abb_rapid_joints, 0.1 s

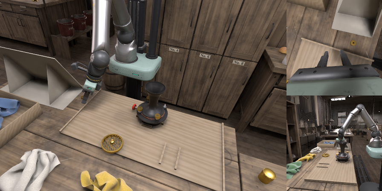R joints -1 28 13 119 -50 39 -60, 512 9 78, 18 -36 -92, -92 -39 -3, 39. Torso joints 539. Camera 1011 461 610, -74 -24 -62, -36 93 6
MoveAbsJ [-0.6,28.0,13.1,118.6,-50.0,39.2,-59.8], vmax, fine, tool0;
g_MoveTo 39.2;
Set_torso [538.8];

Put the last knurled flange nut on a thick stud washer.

MoveAbsJ [0.6,23.3,8.9,129.2,-61.1,30.5,-59.0], vmax, fine, tool0;
